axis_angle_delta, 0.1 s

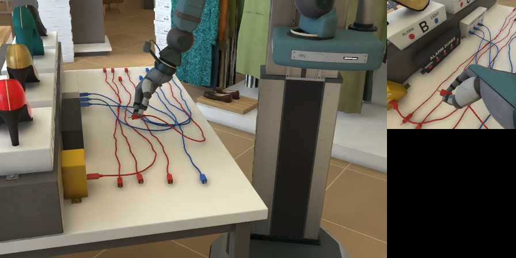R 285 -471 122, 70 -12 -71, -62 -59 -51, 1, tips 16 35 124, 16 57 125, 7 45 63. Base. Camera 1488 -175 628, -91 -11 -41, -12 99 2

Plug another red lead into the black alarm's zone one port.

position: -2.4 -3.9 -2.4; rotation: 0.30 -0.21 -0.93 9.2; gripper: 0.0; thumb: 0.2 1.5 -0.5; index: 0.3 -1.6 -0.6; middle: 0.0 0.0 0.0
base: 0.0 0.0 0.0
